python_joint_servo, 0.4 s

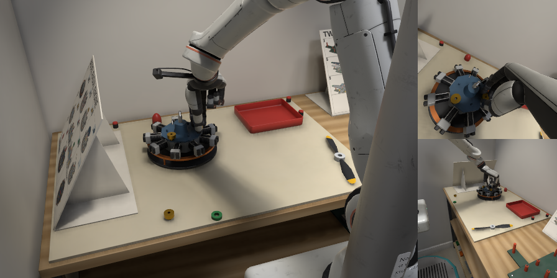R joints -16 20 107 -51 31 59, 684 129 100, 0 0 -100, 96 -26 0, 12, tips 22 50 176, 34 84 178, 9 83 177, -14 59 81, -31 59 73. Torso joints 508. Base. Camera -248 370 628, 82 -24 -52, -29 -96 -2
arm.servo_j([-0.282, 0.347, 1.870, -0.898, 0.542, 1.022])
arm.gripper.move(0.012)
arm.move_thumb(0.022, 0.050, 0.176)
arm.move_index(0.034, 0.084, 0.178)
arm.move_middle(0.009, 0.083, 0.177)
arm.move_ring(-0.014, 0.059, 0.081)
arm.move_little(-0.031, 0.059, 0.073)
torso.move(0.508)
base.move(0.000, 0.000, 0.000)

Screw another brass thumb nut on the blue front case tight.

arm.servo_j([-0.375, 0.439, 1.735, -1.070, 0.953, 1.368])
arm.gripper.move(0.000)
arm.move_thumb(0.025, 0.081, 0.164)
arm.move_index(0.031, 0.067, 0.172)
arm.move_middle(0.008, 0.069, 0.171)
arm.move_ring(-0.015, 0.061, 0.080)
arm.move_little(-0.030, 0.059, 0.072)
